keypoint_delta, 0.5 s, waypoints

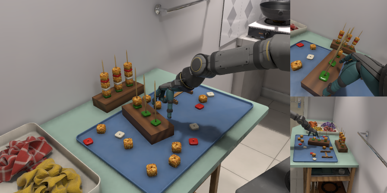R 31 484 732, -31 93 -18, -51 0 86, 58, tips 14 -9 104, 13 87 104, 5 36 63. Base. Camera 578, -2 51 86, 100 5 0

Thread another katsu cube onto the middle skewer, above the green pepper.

R509496508495500511507500491t499511501i500493501m500500500 B500500500
